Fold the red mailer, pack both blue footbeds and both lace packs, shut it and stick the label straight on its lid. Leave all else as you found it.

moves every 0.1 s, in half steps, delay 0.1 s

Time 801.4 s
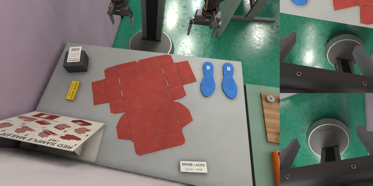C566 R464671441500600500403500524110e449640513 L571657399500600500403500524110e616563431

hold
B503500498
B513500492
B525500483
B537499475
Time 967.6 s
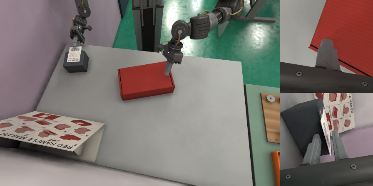C566 R390682406503501400500400499015e399617500 L525670349479583448470545584000e599632413

hold
hold
hold
hold
R502456500
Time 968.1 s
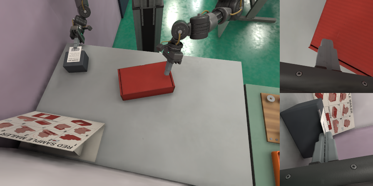C566 R390681406503501400500400499000e399617500 L525670349479583448470545584000e599632413

R510416496
R543422484502498500500
R579456467
R600480456502496500500
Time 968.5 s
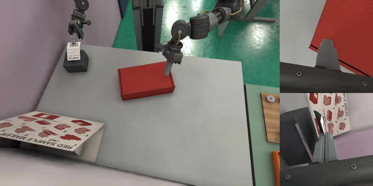C566 R396669404503502400500400498000e394609505 L525670349479583448470545584000e599632413

R604492452502496500500
R604498452502496500500
R604498454502496500500
R602498456
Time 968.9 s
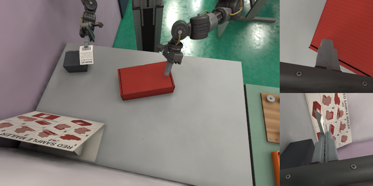C566 R420667393506504400500400496000e399616502 L525670349479583448470545584000e599632413

R602498456502496500500
R604498454
R604498454502496500500
R604498454502496500500
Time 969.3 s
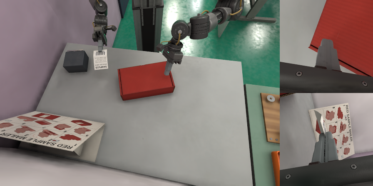C566 R439667385507505400500400495000e407622498 L525670349479583448470545584000e599632413

R602498454504496500500
R604500454504496500500
R602500454502496500500
R602498456502496500500
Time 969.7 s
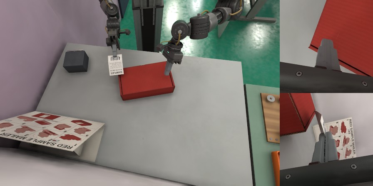C566 R460667375510506401501400494000e420631491 L525670349479583448470545584000e599632413

R604498454
R604498454502496500500
R602500456504496500500
R582514463506496500500
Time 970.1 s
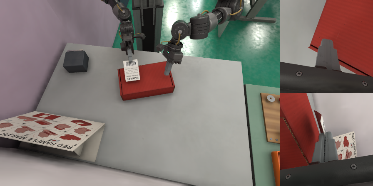C566 R482667365512507401501400493000e435638482 L525670349479583448470545584000e599632413

R559528475508498500500
R531542487510498500500
R510544496510500500500
R498530502508500502500
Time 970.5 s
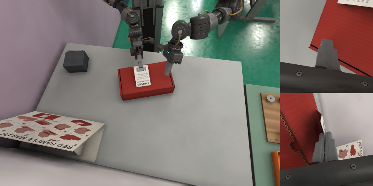C566 R492673361513513402502401487000e446641475 L525670349479583448470545584000e599632413

hold
R500502500
hold
hold
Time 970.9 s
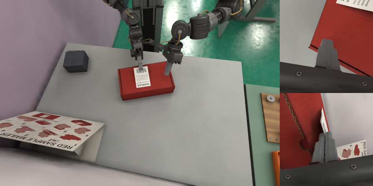C566 R492676361513516402502401485000e447641474 L525670349479583448470545584000e599632413

R502498502500498500500 L459504484504500502500e459502476
R506498504 L417510468510502504500e418502456
R504500504 L394514461514502505500e398496450
L397514464514502505500e408490454
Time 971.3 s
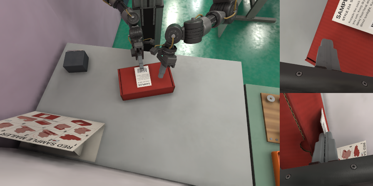C566 R493675361514516402503401485000e446641475 L514671344476585452470541586000e591632408

L413512470510502504500
L433510477508502504500
L453510484506502504500
L470514489
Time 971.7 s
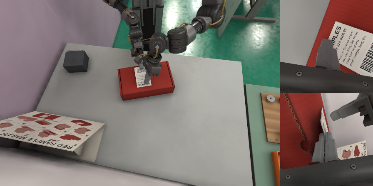C566 R493675362514516402503401485000e447641475 L496674338473587459470533590000e573629399

L484518493502500502500
L494516498
L500512500
L502510500
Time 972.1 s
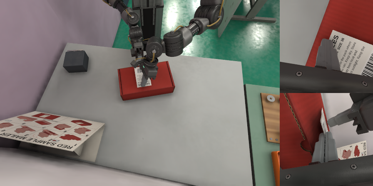C566 R493675361514516402503401485000e447641475 L494678337472587460470532590000e572628398

L502510500
L502512500
hold
hold
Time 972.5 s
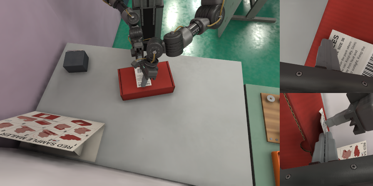C566 R493675361514516402503401485000e447641474 L494679337472587460470532590000e572628398

hold
R500500500
hold
hold
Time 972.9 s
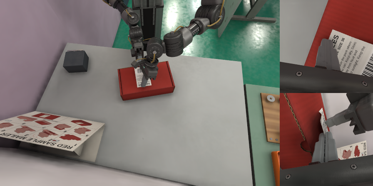C566 R493676361514516402503401485000e447641474 L494679337472587460470532590000e573628398

hold
R500500500500500500512
hold
hold
hold
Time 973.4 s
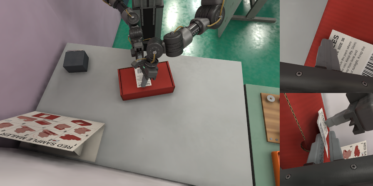C566 R493676361514516402502401485012e447641474 L494679337472587460470532590000e573628398

R497496514
R492486550
R491486576
R491508560
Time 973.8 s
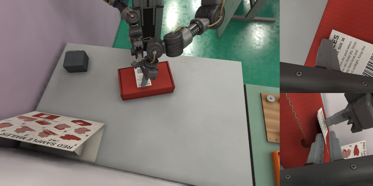C566 R493674365514516402503401484012e445639478 L494679337472587460470532590000e573628398

R495534528
R500552502 L500508500
R502550494
R500528494
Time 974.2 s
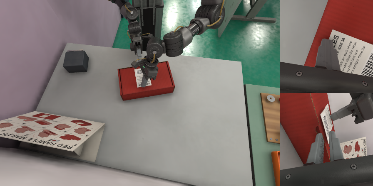C566 R491680374514516402503401485012e444638482 L494679337472587460470532590000e573628398

R498510498
hold
hold
hold
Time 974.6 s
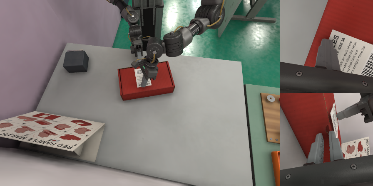C566 R492683373514516402503401485012e445639481 L494679337472587460470532590000e573628398

hold
L497508522
L494508544
L491510560
L491512566
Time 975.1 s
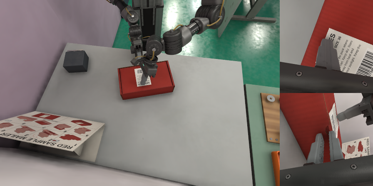C566 R491683373514516402503401484012e445638481 L493679343472587459469533589000e574630401

L491512566
L491512564
L489512562
L489512560
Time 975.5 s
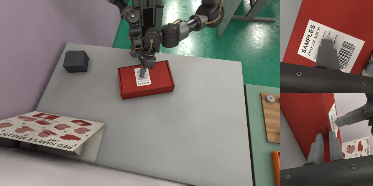C566 R491683373514516402503401485012e445638481 L492679353472587458469533589000e575633405

L494512544
hold
L500510510
hold
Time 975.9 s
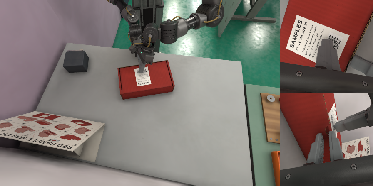C566 R491683373514516402503401485012e445638481 L491679359472587458470533589000e576634408

hold
L518472507502500500510
R498496498500498500506 L542442506500496498522
R477484519 L578446499494492498500
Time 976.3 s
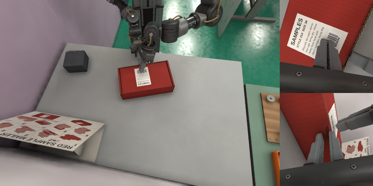C566 R491683373514516402503401485012e445639481 L495674360473587459469533589016e575637415

R450474540500500500519 L604476498492488498522
R421474529 L620490497490486498500
R404478502500500500513 L618490497490488498518
R395480485 L618490495490488498500e607480519
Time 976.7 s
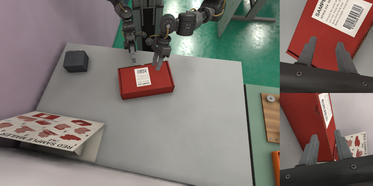C566 R479678378514516402503401484038e436636487 L515670360477585452463538585045e584639422

R391482483500500500513 L616492495490488498518
R393482485 L616492495490488498500
R394482487498500500513 L610492499492488498500
R394480487 L572494499
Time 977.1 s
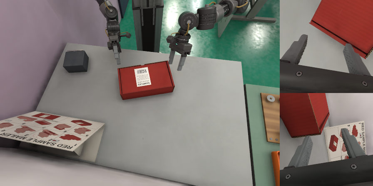C566 R457675375514516402503401484064e418632488 L539668359483581444457545578070e610632425

R400482488 L526498499498498500500
R432490491
R472498495
L500500500
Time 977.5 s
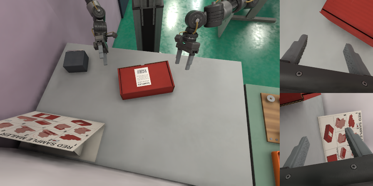C566 R440672373515515402502401485070e403627487 L545668358484581443455546577070e619627426

hold
hold
hold
hold
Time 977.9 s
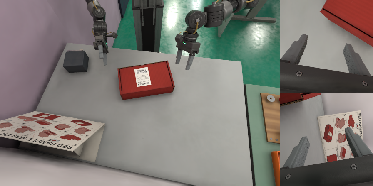C566 R441672373515515402503401485070e403627487 L545668358484581443455546577070e619628426

R496502500 L496500500
hold
R500500502
L500500500
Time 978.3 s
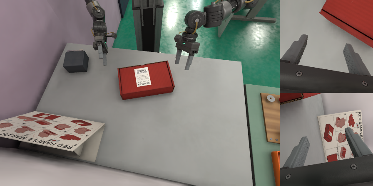C566 R440672373514515402503401485070e403627487 L545668358484581443455546577070e619628426

hold
hold
hold
hold
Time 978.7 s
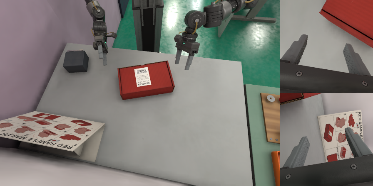C566 R440672373514515402503401485070e403627487 L544668358484581443455546577070e619628426

hold
hold
hold
hold
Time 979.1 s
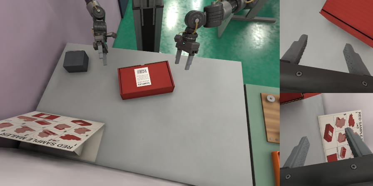C566 R440672373514515402503401485070e403627487 L544668358484581443455546577070e619628426

hold
hold
hold
hold
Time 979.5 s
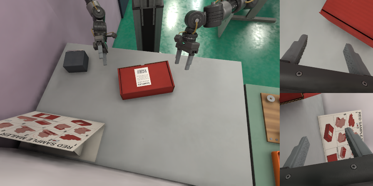C566 R440672373514515402503401485070e403627487 L544668358484581443455546577070e619628426

done
